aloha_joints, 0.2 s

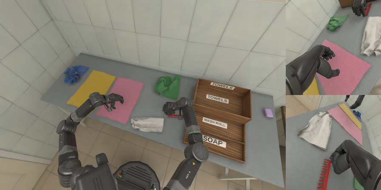R joints 81 23 -71 50 107 -80 -73, 597 -125 24, 0 0 -100, -7 100 0, 0, tips 21 44 80, 17 47 124, 6 43 75, -10 40 66, -22 39 60. L joints 59 50 -36 111 64 -86 18, 506 234 123, 0 0 -100, -90 43 0, 50, tips 15 -14 124, 21 -79 125, 4 -79 125, -12 -80 121, -27 -81 110. Torso joints 255. Base. Camera 140 -170 1010, 48 24 -84, 35 -94 -7
[1.029, 0.874, -0.620, 1.930, 1.114, -1.497, 0.311, 0.52, 0.015, -0.014, 0.124, 0.021, -0.079, 0.125, 0.004, -0.079, 0.125, -0.012, -0.080, 0.121, -0.027, -0.081, 0.110, 1.411, 0.405, -1.247, 0.868, 1.871, -1.388, -1.272, 0.00, 0.021, 0.044, 0.080, 0.017, 0.047, 0.124, 0.006, 0.043, 0.075, -0.010, 0.040, 0.066, -0.022, 0.039, 0.060, 0.255, 0.000, 0.000, 0.000]

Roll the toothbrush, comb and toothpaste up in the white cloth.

[1.028, 0.874, -0.620, 1.930, 1.114, -1.496, 0.311, 0.52, 0.015, -0.014, 0.124, 0.021, -0.079, 0.125, 0.004, -0.079, 0.125, -0.012, -0.079, 0.121, -0.027, -0.081, 0.110, 1.445, 0.415, -1.282, 0.885, 1.906, -1.387, -1.253, 0.00, 0.021, 0.045, 0.080, 0.017, 0.048, 0.124, 0.006, 0.043, 0.075, -0.010, 0.040, 0.066, -0.022, 0.039, 0.060, 0.255, 0.000, 0.000, 0.000]
